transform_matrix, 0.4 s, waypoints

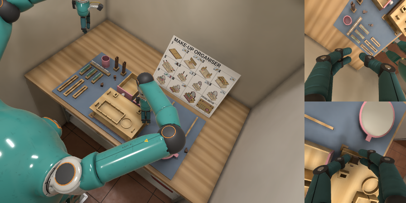R 490 -261 116, -6 -27 -96, -88 -44 19, 20, tips 0 -20 145, 12 15 146, -12 18 146. L 580 201 325, 0 1 -100, -78 -63 0, 16, tips 0 17 145, 12 -16 146, -12 -16 146. Base. Camera 21 -417 1020, 52 17 -84, 55 -81 17
right matrix: 0.475 -0.878 -0.065 0.490 -0.855 -0.442 -0.273 -0.261 0.211 0.185 -0.960 0.116; gripper: 0.020; thumb: 0.000 -0.020 0.145; index: 0.012 0.015 0.146; middle: -0.012 0.018 0.146
left matrix: 0.631 -0.776 0.000 0.580 -0.776 -0.631 0.007 0.201 -0.006 -0.004 -1.000 0.325; gripper: 0.016; thumb: 0.000 0.017 0.145; index: 0.012 -0.016 0.146; middle: -0.012 -0.016 0.146
base: 0.000 0.000 0.000

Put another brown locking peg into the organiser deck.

right matrix: 0.557 -0.830 -0.036 0.492 -0.810 -0.532 -0.247 -0.288 0.186 0.167 -0.968 0.128; gripper: 0.024; thumb: 0.000 -0.022 0.145; index: 0.012 0.018 0.146
left matrix: 0.631 -0.776 -0.001 0.580 -0.776 -0.631 0.007 0.201 -0.006 -0.004 -1.000 0.325; thumb: 0.000 0.016 0.145; index: 0.012 -0.015 0.146
